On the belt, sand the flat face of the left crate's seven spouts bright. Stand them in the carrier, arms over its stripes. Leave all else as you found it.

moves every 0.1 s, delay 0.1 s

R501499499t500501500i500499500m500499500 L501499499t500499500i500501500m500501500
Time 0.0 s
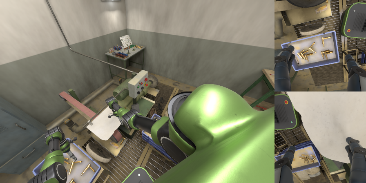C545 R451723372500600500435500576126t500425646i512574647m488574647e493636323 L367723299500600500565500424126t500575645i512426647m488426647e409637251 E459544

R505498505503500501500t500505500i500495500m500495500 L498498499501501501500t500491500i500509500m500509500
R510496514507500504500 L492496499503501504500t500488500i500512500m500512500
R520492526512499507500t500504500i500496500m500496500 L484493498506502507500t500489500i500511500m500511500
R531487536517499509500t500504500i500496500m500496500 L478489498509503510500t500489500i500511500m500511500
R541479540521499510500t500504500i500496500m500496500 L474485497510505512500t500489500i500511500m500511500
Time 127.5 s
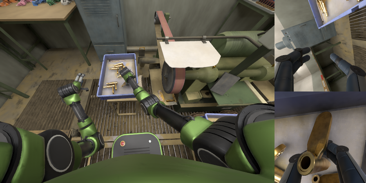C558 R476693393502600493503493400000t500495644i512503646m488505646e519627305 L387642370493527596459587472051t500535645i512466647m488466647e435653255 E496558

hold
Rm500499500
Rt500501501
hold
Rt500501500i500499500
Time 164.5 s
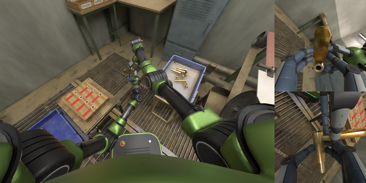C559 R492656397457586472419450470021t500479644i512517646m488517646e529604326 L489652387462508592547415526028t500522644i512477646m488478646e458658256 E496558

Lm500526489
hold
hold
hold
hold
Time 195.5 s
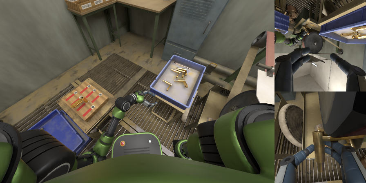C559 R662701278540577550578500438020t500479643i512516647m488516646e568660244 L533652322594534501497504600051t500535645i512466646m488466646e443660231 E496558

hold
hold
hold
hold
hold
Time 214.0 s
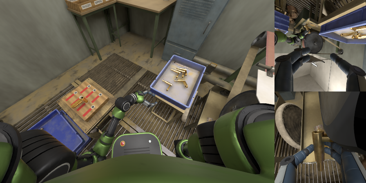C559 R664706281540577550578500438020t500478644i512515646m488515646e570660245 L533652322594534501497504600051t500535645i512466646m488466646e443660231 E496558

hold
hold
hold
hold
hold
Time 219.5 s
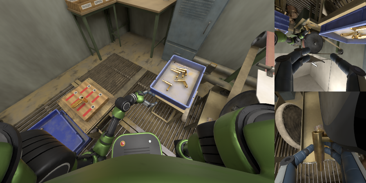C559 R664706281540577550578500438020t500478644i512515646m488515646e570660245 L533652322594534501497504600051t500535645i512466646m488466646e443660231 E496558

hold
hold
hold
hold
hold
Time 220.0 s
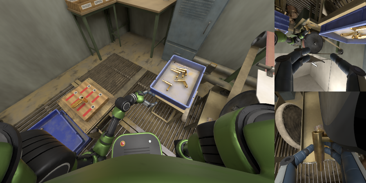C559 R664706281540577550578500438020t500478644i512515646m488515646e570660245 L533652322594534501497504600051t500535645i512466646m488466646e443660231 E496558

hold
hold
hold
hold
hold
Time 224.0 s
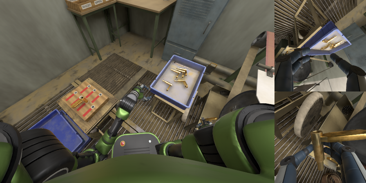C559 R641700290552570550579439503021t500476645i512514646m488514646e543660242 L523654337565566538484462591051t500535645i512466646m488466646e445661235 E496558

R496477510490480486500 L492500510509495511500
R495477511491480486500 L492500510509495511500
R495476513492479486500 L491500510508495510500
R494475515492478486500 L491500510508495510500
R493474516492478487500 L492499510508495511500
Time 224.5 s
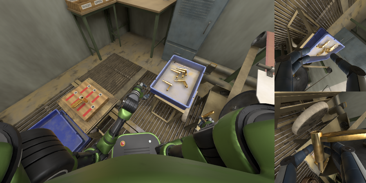C559 R640691295550567555562428531021t500476645i512514646m488514646e543660240 L520655342553569550485450585051t500535645i512466646m488466646e446661236 E496558

R491473518493478487500 L492499510509495511500
R490473520493478487500 L492499510509495511500
R488473523494477487500 L492499510509495511500
R486472525495477488500 L492499510508495511500
R484471527496477488500i500483493 L492499510508495511500
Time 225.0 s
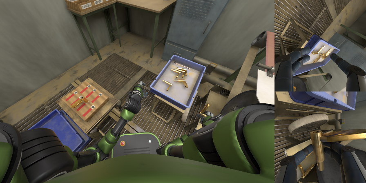C559 R636682303544565563536424553021t500476645i512514646m488514646e545660239 L517655346539569561488439578051t500535645i512466646m488466646e446661237 E496558

R482471529497476489500 L492499510508495511500
R480471531498476489500 L493499510508495511500
R478471534499475490500 L493499509508495511500
R475472536499475490500 L493499510509495511500
R473472537500475491500 L492498509509495510500
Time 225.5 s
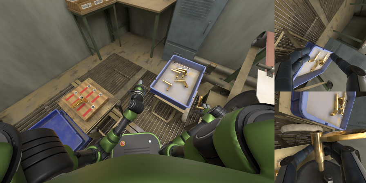C559 R629672315532562572506423563021t500476645i512514646m488514646e549660239 L514655350524567570493429570051t500535645i512466646m488466646e448661239 E496558

R470474538501475492500 L492498510509495510500
R468474540502475492500 L492498509508495511500
R466476541502474493500 L493498509508495511500
R463478542502474493500 L493498509508496511500
R461479543502474494500 L492498509508496511500
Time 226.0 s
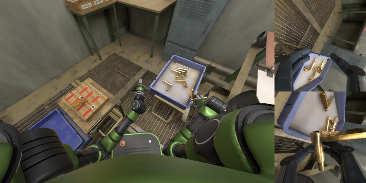C559 R617662331513559580477424560021t500476645i512514646m488514646e555661243 L511654355510561578499421562051t500535645i512466646m488466646e449661240 E496558

R459481543502474495500 L492498509508496511500
R458483544502473496500 L492498509508495511500
R456485545502473496500 L492498510508495511500
R455487545502473497500 L492497510508495511500
R453488546501474497500 L492497510508495511500
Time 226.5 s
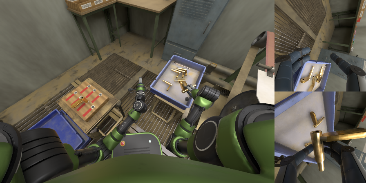C559 R601656348488557581453425546021t500476645i512514646m488514646e560660250 L508654359497554584508416554051t500535645i512466646m488466646e450660241 E496558

R451490546500474497500t500519493i500484493 L492497510508495511500
R449492547500474497500 L491497509508495511500
R447493547499474497500 L491497509508495511500
R446495547498475498500 L491496510508496511500
R445496546497475498500 L491497510508496511500
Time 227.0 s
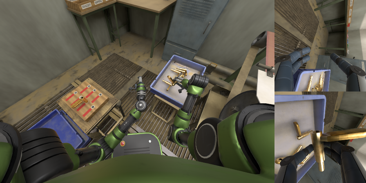C559 R581654366464559572437428527021t500476645i512514646m488515646e565658263 L504652363484543589517413546051t500535645i512466646m488466646e452660243 E496558

R444498545496476498500 L491496510508496511500
R442499545496476497500 L491497510508495511500
R440499544495476497500 L491496510508495511500
R439500542494477497500 L490496511508495511500
R438500540493477496500 L489496511508495511500
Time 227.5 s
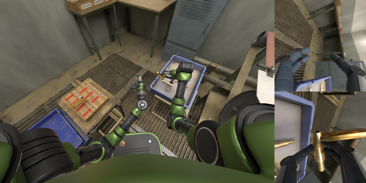C559 R559654384445564554428431510021t500476645i512514646m488515646e564653281 L501651367473530591528412538051t500535645i512466646m488466646e454660245 E496558

R436501538493478496500 L489496511508496512500
R435501535492478495500 L489496511508496512500
R433501532491478494500 L490497511508496511500
R433501528490478493500 L490497510507496509500
R433500523489478493500 L492498508505497507500
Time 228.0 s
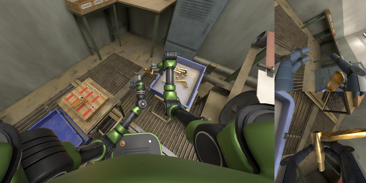C559 R535656397437573528423436495021t500477645i512514646m488515646e558642300 L497650371464516592539413531051t500535645i512466646m488466646e455660247 E496558

R434500518488479492500 L495498504
R435498512488479491500
R438497506488480490500 L499498499501500501500
R441495499488480490500 L499499499
R446494493487480489500
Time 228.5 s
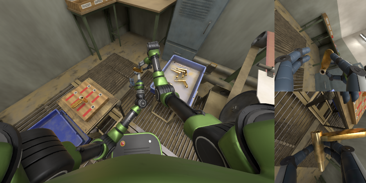C559 R510657403442582498420443482021t500477645i512514646m488515646e545625317 L495649373461511592543414528051t500535645i512466646m488466646e456659249 E496558

R452493488488481489500
R461492486489484490500
R472493486492488492500
R484494490495492495500
hold
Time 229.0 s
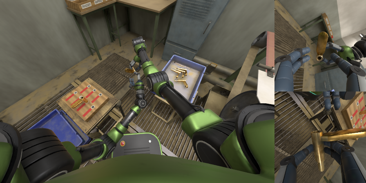C559 R494656399457586474418450472021t500477645i512514646m488515647e531606326 L495649373462511592543414528051t500535645i512466646m488466646e456659248 E496558

hold
hold
hold
hold
hold
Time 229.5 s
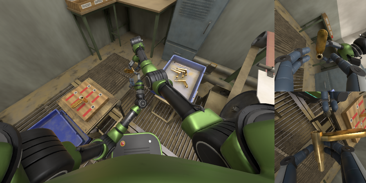C559 R493655398459587472418451470021t500477645i512514646m488515647e529603326 L495649373462511592543414528051t500535645i512466646m488466646e456659248 E496558

hold
hold
hold
hold
hold
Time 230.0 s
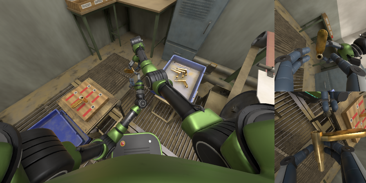C559 R493655398459587472418451470021t500477645i512514646m488515647e529603326 L495649373462511592543414528051t500535645i512466646m488466646e456659248 E496558

hold
hold
hold
Ri500484493
hold
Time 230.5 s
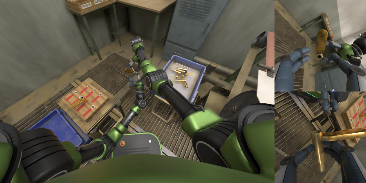C559 R493655398458587472418451470021t500477645i512514646m488515647e529603326 L495649373462511592543414528051t500535645i512466646m488466646e456659248 E496558

hold
hold
L498501507500500502500
L496502515500499503500
L493504524500499504500
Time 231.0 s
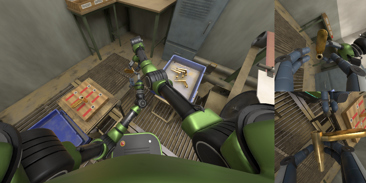C559 R493655398459587472418451470021t500477645i512514647m488515647e529603326 L495649374462511592544415528051t500535645i512466646m488466646e456659249 E496558

L491504529
L490503529500500502500
L490502526
L492501519500500501500
L494501513
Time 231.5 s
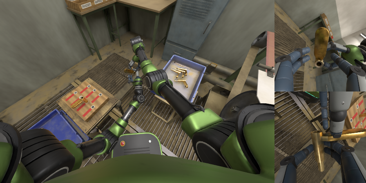C559 R493655398458587472418451470021t500477645i512514647m488515647e529603326 L492651384460509591546416529051t500535645i512466646m488466646e459658255 E496558

hold
hold
hold
hold
hold
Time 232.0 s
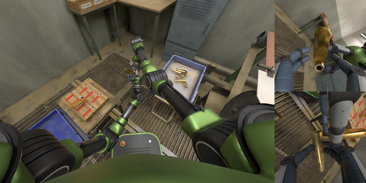C559 R493655398458587472418451470021t500477645i512514647m488515647e529603326 L491651387460509591547416529051t500535645i512466646m488466646e459658257 E496558

hold
L501499499
hold
hold
Lt500495500i500505500m500504500
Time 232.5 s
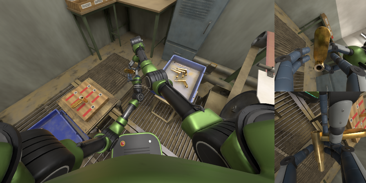C559 R493655398459587472418451470021t500477645i512514647m488515647e529603326 L491651387460509591547416529051t500535645i512466646m488466646e460658257 E496558

hold
Lm500504500
Lt500495500i500505500m500504500
Li500505500m500504500
Rt500519492i500485493 Lt500496500m500504500
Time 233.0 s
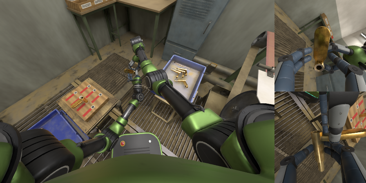C559 R493655398458587472418451470021t500477645i512514647m488515647e529603326 L491651387460509591547416529039t500528645i512472646m488471646e460658257 E496558

Lt500496500i500504500m500504500
Lt500496500i500505500m500504500
Lt500499500i500499500m500504500
Lt500501500m500504501
Lm500500501
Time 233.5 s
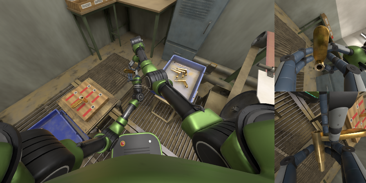C559 R493655398458587472418451470021t500478644i512516647m488516647e529603326 L491651387460509591547416529033t500525645i512474647m488477646e460658257 E496558

Rt500517494i500482493m500489496 Lt500487496i500511497m500508498
Lt500477491i500519494m500516494
Lt500480492i500517495
Lt500479492i500520494m500517494
hold
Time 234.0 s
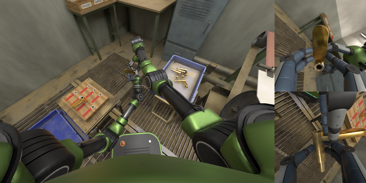C559 R493655398458587472418451470021t500478644i512516647m488516647e529603326 L491651387460509591547416529028t500522644i512475646m488478646e460658257 E496558

hold
hold
hold
hold
hold
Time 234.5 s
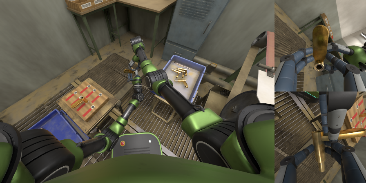C559 R493655398458586472418451470021t500478644i512516647m488516647e529603326 L491651387460509591547416529028t500522644i512475646m488478646e460658257 E496558

hold
hold
hold
hold
hold
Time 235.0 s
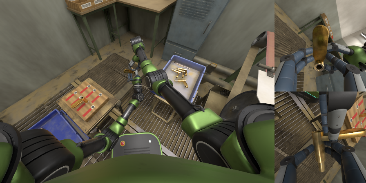C559 R493655398458586472418451470021t500478644i512516647m488516647e529603326 L491651387460509591547416529028t500522644i512475646m488478646e460658257 E496558

hold
hold
hold
hold
hold
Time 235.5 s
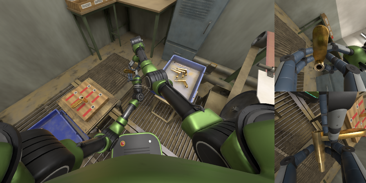C559 R493655398458586472418451470021t500478644i512516647m488516647e529603326 L491651387460509591547416529028t500522644i512475646m488478646e460658257 E496558

hold
hold
hold
hold
hold
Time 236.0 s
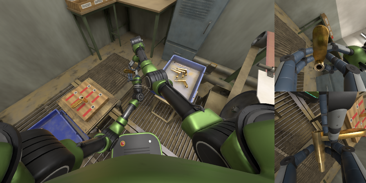C559 R493655398458586472418451470021t500478644i512516647m488516647e529603326 L491651387460509591547416529028t500522644i512475646m488478646e460658257 E496558

hold
hold
hold
hold
hold
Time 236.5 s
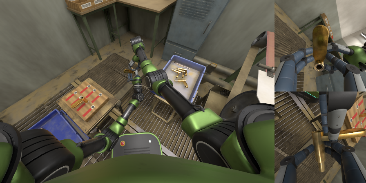C559 R493655398458586472418451470021t500478644i512516647m488516647e529603326 L491651387460509591547416529028t500522644i512475646m488478646e460658257 E496558

hold
R500499499t500508497i500490496m500494498 Lt500483494i500519494m500515495
Rt500501500i500499500m500499500 Lt500485495i500517495m500514495
Rt500499500i500502500m500502500 Lt500486496i500516496m500512496
Rt500498500i500503500m500503500 Lt500487496i500515496
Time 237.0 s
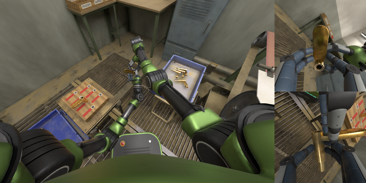C559 R493656398458586472418451470023t500477644i512517647m488517647e529603326 L491651387460509591547416529028t500522644i512475646m488478646e460658257 E496558

Rt500497500i500504500m500504500 Li500514496m500511496
Rt500493500i500510499m500510499 Lt500487496
Rt500492501
Rt500493501m500506500 Lm500511497
Rt500498501i500503500
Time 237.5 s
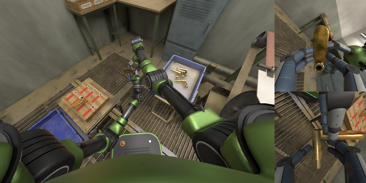C559 R493655398458586472418451470041t500468645i512526647m488527646e529603326 L491652387460510591547417529029t500522645i512475646m488478646e460658257 E496558

Rt500503500m500501500
Rt500504500
hold
Lt500486495i500515495m500512497
hold
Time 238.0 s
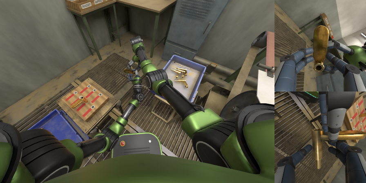C559 R493655398458586472418451470040t500470645i512528647m488528647e529603326 L491651387460510591547417529029t500522645i512475646m488478646e460658257 E496558

R503494500 L497503497
R507486502 L491513493501499499500t500485495i500516495m500513497
R516480506 L478517487500497496500t500483494i500518494m500514496
R526478508501498499500 L463513481499492491500
R536484507503495497500 L451503477497488487500
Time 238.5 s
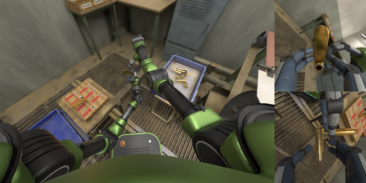C559 R495652399458586472418451471040t500471645i512528647m488528647e530602327 L487655385459510591545416530028t500522645i512475646m488477646e458658255 E496558

R544496505504492495500 L444494475495485484500
R548509501505491494500 L443489475494485482500
R549517498505490494500 L443486475493485481500
R549521495505490494500 L443486475492485481500
R549522493505490493500 L443487474492486481500
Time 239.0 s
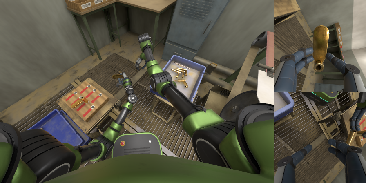C559 R512653401467590473419458460040t500471645i512528647m488528647e536607326 L466654376448527581519411542028t500522645i512475646m488477646e453660247 E496558

R549523491505490493500 L442488473491486482500
R549522491505490493500 L441489473491487482500
R550521491506490494500 L440488472491487482500
R551519492506490494500 L439489472491487482500
R551517492506490495500 L440489471491486482500
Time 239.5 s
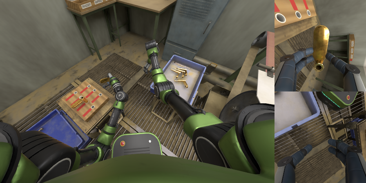C559 R531661398478594475422468446040t500471645i512528647m488528647e544621320 L443651366444550566488417554028t500522645i512475646m488477646e449660241 E496558

R552515493506490496500 L440488471491486482500
R552514494507490497500 L440488471491486482500
R553514495507490497500 L440488471492486482500
R554513495507489497500 L440488471492485482500
R553513495507489497500 L441488472492485482500
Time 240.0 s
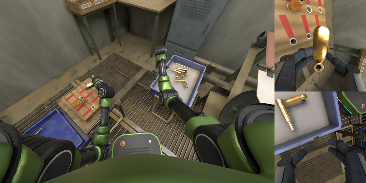C559 R552668396485597481429477434040t500471645i512528647m488528647e552631313 L419648355449571549459430559028t500522645i512475646m488477646e448661241 E496558

R553512494507489496500 L442487472491485482500
R553512493506490496500 L443486472491486482500
R553514492506490495500 L443485471490486482500
R552515491506490495500 L442484469490487482500
R549520491506490495500 L443488468491488482500
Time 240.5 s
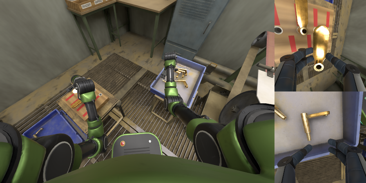C559 R572673394492599488438486423040t500471645i512528647m488528647e560638305 L397644344461587530433451556028t500522645i512475646m488478646e445660251 E496558

R543527491506491495500 L445496466491489482500
R533531493 L455508470493491485500
R521533495 L471521480495494490500
R510528497502498499500 L486525489
R504518498 L496519496
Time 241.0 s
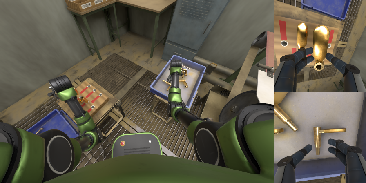C559 R586684392498600493445493417040t500471645i512528647m488528646e565644298 L380646333477596517418472550028t500522645i512475646m488478646e436657260 E496558

hold
hold
hold
hold
hold
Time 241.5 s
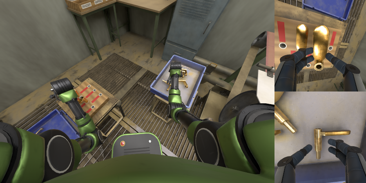C559 R587687392499600494446494416040t500471645i512528647m488528646e565645296 L379650333478596516418473550028t500522645i512475646m488478646e437658257 E496558

hold
hold
hold
hold
hold
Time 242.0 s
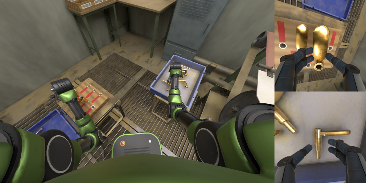C559 R587687392499600494446494416040t500471645i512528647m488528647e565645296 L379650333478596516418473550028t500522645i512475646m488478646e437658257 E496558

hold
hold
hold
hold
R502503502500505500500 L500506501502502501500
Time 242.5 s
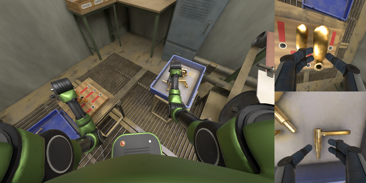C559 R587687392499600494446494416040t500471645i512528647m488528647e565645296 L379650333478596516418473550028t500522645i512475646m488478646e437658257 E496558

R503507503501510501500 L500514503503503502500
R503514503501510501500 L500519503
R502520502 L500517501
R501524500 L501512500
R501524499 L501508499
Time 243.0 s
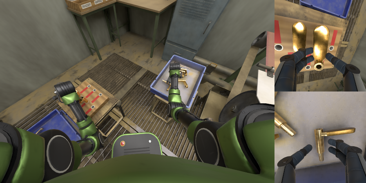C559 R587691393497600495438494422040t500471645i512528647m488528646e565644297 L379656334476595518420470551028t500522645i512475646m488478646e439659253 E496558

R501521499 L502504498
R500517499 L503502497
R500512500 L504501496
R500508499 L505500496
L505501496
